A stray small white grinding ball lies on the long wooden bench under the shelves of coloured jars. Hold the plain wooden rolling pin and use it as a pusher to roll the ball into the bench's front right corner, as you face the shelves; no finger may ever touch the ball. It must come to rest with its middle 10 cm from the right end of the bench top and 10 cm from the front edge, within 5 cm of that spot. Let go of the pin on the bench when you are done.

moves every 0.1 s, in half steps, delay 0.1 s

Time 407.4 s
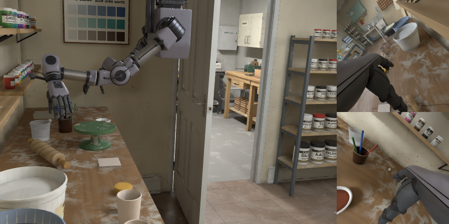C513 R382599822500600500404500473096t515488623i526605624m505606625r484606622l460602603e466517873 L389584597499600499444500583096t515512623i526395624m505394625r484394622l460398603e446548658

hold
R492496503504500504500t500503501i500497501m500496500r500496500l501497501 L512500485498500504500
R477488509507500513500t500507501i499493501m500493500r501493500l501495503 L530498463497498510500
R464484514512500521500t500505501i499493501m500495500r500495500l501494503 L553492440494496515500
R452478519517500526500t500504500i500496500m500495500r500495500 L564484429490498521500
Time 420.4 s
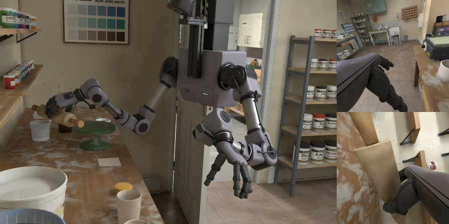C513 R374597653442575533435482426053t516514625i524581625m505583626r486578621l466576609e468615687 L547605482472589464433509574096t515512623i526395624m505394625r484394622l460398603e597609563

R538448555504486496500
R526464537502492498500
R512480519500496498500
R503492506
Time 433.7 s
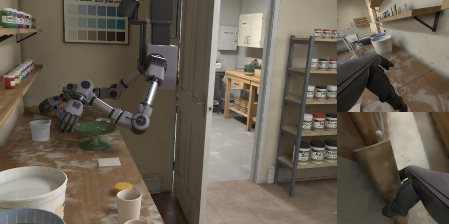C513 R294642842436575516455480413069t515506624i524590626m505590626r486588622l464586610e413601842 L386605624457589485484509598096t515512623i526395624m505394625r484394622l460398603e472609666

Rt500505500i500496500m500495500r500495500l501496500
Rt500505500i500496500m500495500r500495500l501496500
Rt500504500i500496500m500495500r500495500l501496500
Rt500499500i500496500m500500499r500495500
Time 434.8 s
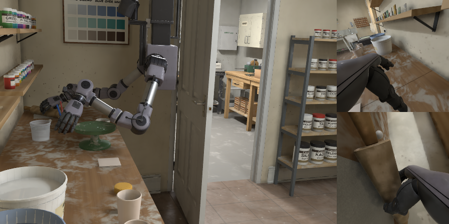C513 R294642842436575516455480413054t515514624i524581626m505584625r486580622l465579610e413601842 L386605625457589485484509598096t515512623i526395624m505394625r484394622l460398603e471609666

R500472500l501497500
R498450496500502500500t503540488r500494499
R495434489500504502500l500499500
R493434471500508502500
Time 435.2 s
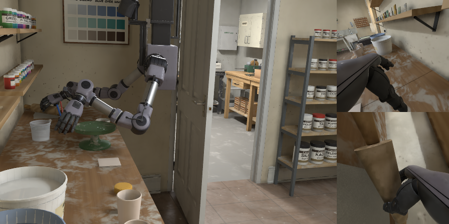C513 R295636841436575516454480413053t516514625i524581626m505583625r486579621l466576610e414601843 L386606625457589485484509598096t515512623i526395624m505394625r484394622l460398603e471609665

R492446447500514502500
R490468426500518502500
R489486416500522502500
R489498418502522502500
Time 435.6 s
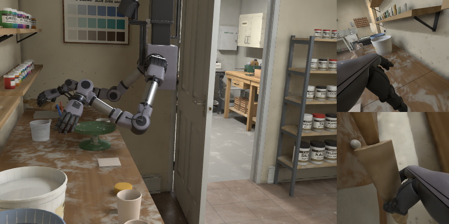C513 R293627830438575523445479419053t516514625i524581626m505583625r486579621l466577610e414603834 L386605624457589485484509598096t515512623i526395624m505394625r484394622l460398603e471609666

R490504424502520504500
R492508433500518504500
R493514441500516502500
R494514449502514502500
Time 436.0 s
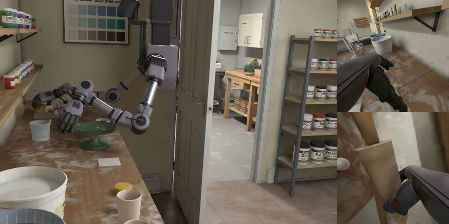C513 R291629815441574532434478428053t516514625i524581626m505583625r486579621l466577610e414603818 L386605624457589485484509598096t515512623i526395624m505394625r484394622l460398603e471609666

R494510463502510502500
R497504477
R497500490
hold
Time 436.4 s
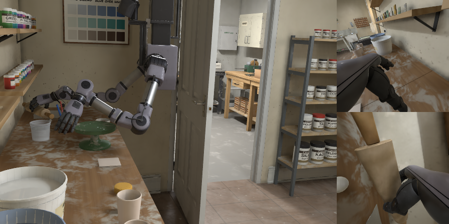C513 R291631808442573536430478432053t516514625i524581626m505583625r486579621l466577610e414601811 L386605624457589485484509598096t515512623i526395624m505394625r484394622l460398603e471609666

hold
hold
R498518500
R498540498
R500546500500498500500
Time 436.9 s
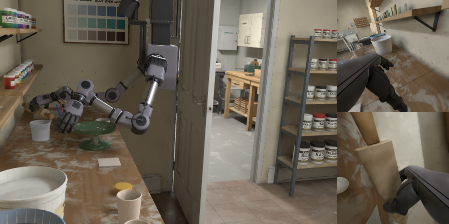C513 R290633808442573536430478432053t516514625i524581626m505583625r486579621l466577610e414601810 L386605624457589485484509598096t515512623i526395624m505394625r484394622l460398603e472609666

R504536504
R509522509
R517508514
R520498520
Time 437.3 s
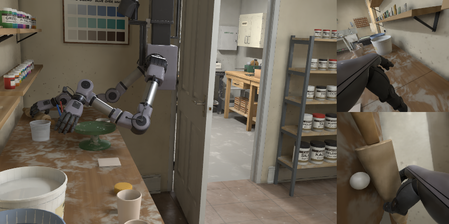C513 R291641809442573536431479431053t516514625i524581626m505583625r486579621l466577610e415602811 L386605625457589485484509598096t515512623i526395624m505394625r484394622l460398603e471609666

R525498525t501540488m500487497r500495500
R531498530
R534498534
R536496538
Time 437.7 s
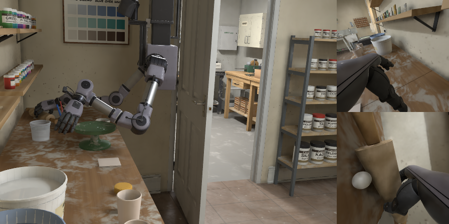C513 R297642814442573535431478431053t515514625i524581626m505583625r486579622l466577610e421608814 L386605624457589485484509598096t515512623i526395624m505394625r484394622l460398603e471609665

R536496538
R536496538
R536496536
R536496536
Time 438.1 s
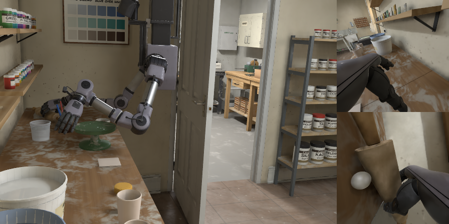C513 R305641822442573535431478431053t514514624i524581626m505583625r486579622l466577610e428614820 L386605624457589485484509598096t515512623i526395624m505394625r484394622l460398603e472609665

R536498536
R534498536
R534498534
R533496532
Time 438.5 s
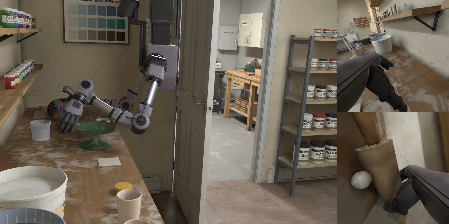C513 R313641829442573535431478431053t514514624i524581626m505583625r486579622l466577610e436619826 L386605624457589485484509598096t515512623i526395624m505394625r484394622l460398603e472609665

R531498532
R527496529
R527498529
R525496527
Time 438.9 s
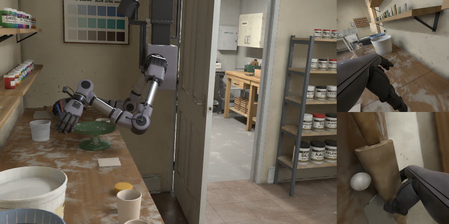C513 R320641836442573535431478431053t514514624i524581626m505583625r486579622l466577610e442622832 L386605624457589485484509598096t515512623i526395624m505394625r484394622l460398603e472609665

R525498525
R524498523
R522496523
R520496520
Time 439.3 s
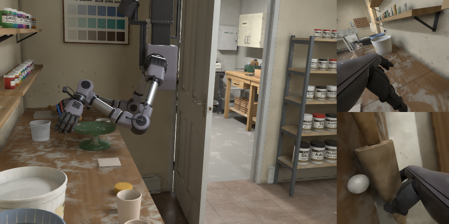C513 R325641841442573535431478431053t514514624i524581626m505583625r486579622l466577610e448623838 L386605624457589485484509598096t515512623i526395624m505394625r484394622l460398603e472609665

R518496518t504540488
R516498516
R514496516
R514496516
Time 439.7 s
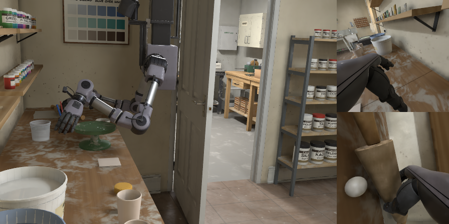C513 R329641845442573535431478431053t515514625i524581626m505583625r486579622l466577610e452623843 L386605624457589485484509598096t515512623i526395624m505394625r484394622l460398603e472609665

R513496513
R513498513
R511498511
R507498509
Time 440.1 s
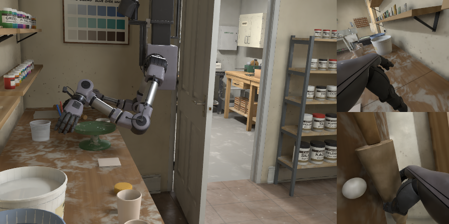C513 R332641848442573535431478431053t515514625i524581626m505583625r486579622l466577610e455623847 L386605624457589485484509598096t515512623i526395624m505394625r484394622l460398603e472609665

R505496507
R504496504
hold
hold
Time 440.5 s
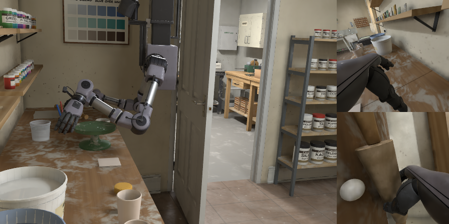C513 R334641850442573535431478431053t515514625i524581626m505583625r486579622l466577610e457623849 L386605624457589485484509598096t515512623i526395624m505394625r484394622l460398603e472609665

hold
hold
hold
R499498492502490498500
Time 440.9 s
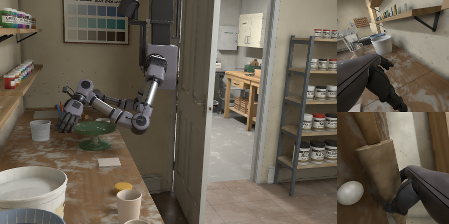C513 R334641850442573535431478431053t515514625i524581626m505583625r486579622l466577610e457623849 L386605624457589485484509598096t515512623i526395624m505394625r484394622l460398603e472609666

R500498484504480498500
R498496478506470497500
R499496476507466495500
R501494476507464495500t502540488
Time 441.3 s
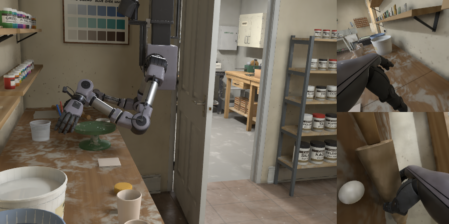C513 R334641847439573530440482422053t516514625i524581626m505583625r486579622l466577610e455622851 L386605624457589485484509598096t515512623i526395624m505394625r484394622l460398603e471609666

R504496478507462495500
R508496481509462495500
R508498483508464497500
R508496481506462497500
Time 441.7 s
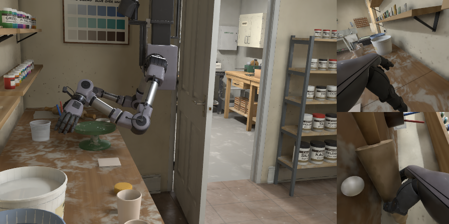C513 R335641841435574517463489408053t515514625i524581626m505583625r486579622l466577610e452620856 L386606624457589485484509598096t515512623i526395624m505394625r484394622l460398603e471609666

R508496483506464497500
R508496485506468497500
R508498487506474499500
R504498498
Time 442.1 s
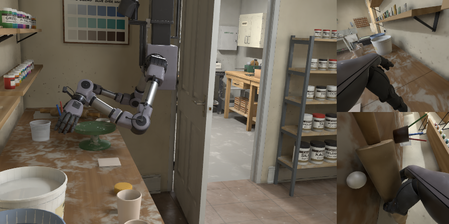C513 R336641837434575504487494401053t515514625i524581626m505583625r486579622l466577610e448617860 L386605625457589485484509598096t515512623i526395624m505394625r484394622l460398603e471609666

R502498516500496498500
R503498530
R502496538500500500500
R503496547
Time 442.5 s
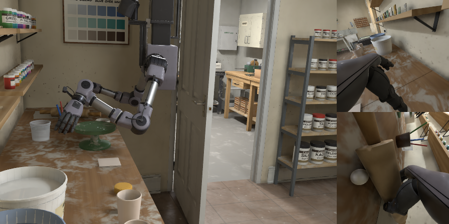C513 R337641839434575501494496400053t515514625i524581626m505583625r486579622l466577610e447615864 L386605624457589485484509598096t515512623i526395624m505394625r484394622l460398603e472609665

R502496553
R504498557
R504496557
R504496555
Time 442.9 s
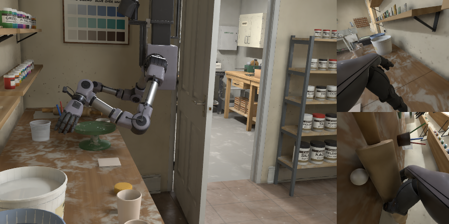C513 R338641850434575501494496400053t515514625i524581626m505583625r486579622l466577610e449610873 L386605624457589485484509598096t515512623i526395624m505394625r484394622l460398603e472609665

R502498555
R502498555t501540488
R504496555
R504496553
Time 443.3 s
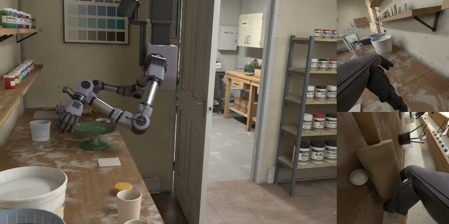C513 R339641861434575501494496400053t515514625i524581626m505583625r486579622l466577610e450604882 L386605624457589485484509598096t515512623i526395624m505394625r484394622l460398603e472609665

R502498551
R503498549
R503496547
R503496545
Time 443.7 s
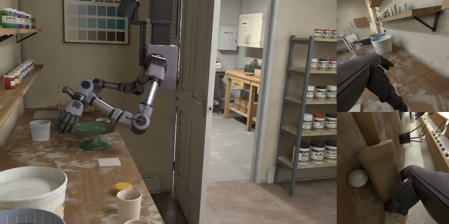C513 R339641872434575501494496400053t514514624i524581626m505583625r486579622l466577610e450598888 L386605624457589485484509598096t515512623i526395624m505394625r484394622l460398603e472609665

R501496542
R501498540
R501496540
R502496538
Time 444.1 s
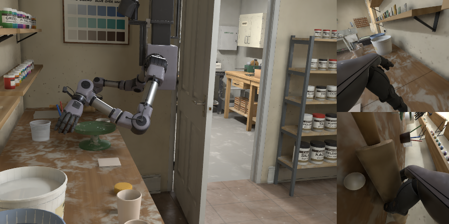C513 R340641881434575501494496400053t514514624i524581626m505583625r486579622l466577610e449594891 L386605624457589485484509598096t515512623i526395624m505394625r484394622l460398603e472609665

R502496536
R502498534
R502498532
R503496530
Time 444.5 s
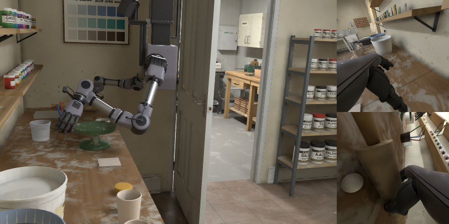C513 R341641889434575501494496400053t514514624i524581626m505583625r486579622l466577610e448591893 L386605624457589485484509598096t515512623i526395624m505394625r484394622l460398603e472609665

R501496530
R501496526
R501496524t503540488
R501496524
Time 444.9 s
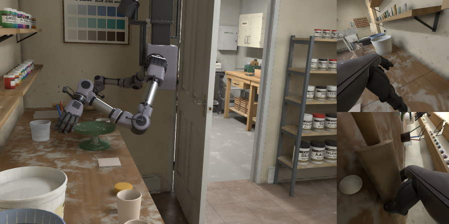C513 R341641895434575501494496400053t514514624i524581626m505583625r486579622l466577610e447589893 L386605624457589485484509598096t515512623i526395624m505394625r484394622l460398603e472609666

R502498522
R500498518
R500498518
R500496516
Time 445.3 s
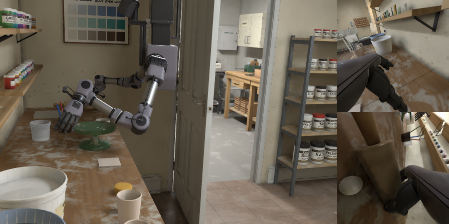C513 R341641900434575501494496400053t514514624i524581626m505583625r486579622l466577610e445588894 L386605624457589485484509598096t515512623i526395624m505394625r484394622l460398603e471609666

R500496514
R500496514
R499498512
hold
